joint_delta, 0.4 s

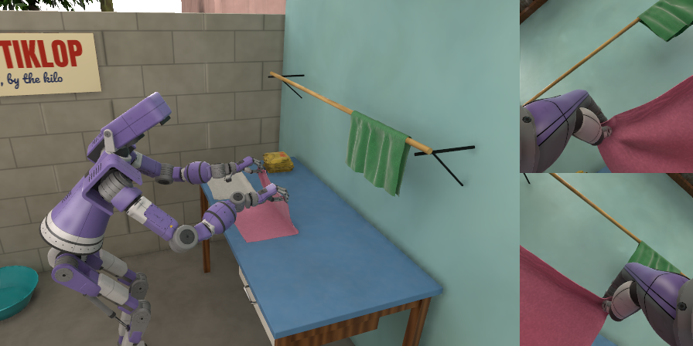R joints 73 25 -39 82 -29 -34 67, 761 -160 982, 82 -1 -57, 57 0 82, 0, tips 13 47 120, 17 56 125, 3 57 124, -13 51 122. L joints 74 24 -41 82 -30 -35 70, 761 146 984, 82 0 -57, -57 0 -82, 0, tips 15 -49 121, 17 -58 126, 4 -52 125, -13 -49 122. Torso joints 391. Base. Camera 132 -1556 1804, 31 85 -42, 94 -33 3

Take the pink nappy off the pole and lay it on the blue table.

R458535497587528451485500t505520490i503481492m501494497r500501500 L457534499588529451477500t504479488i503521491m501507496r500500500
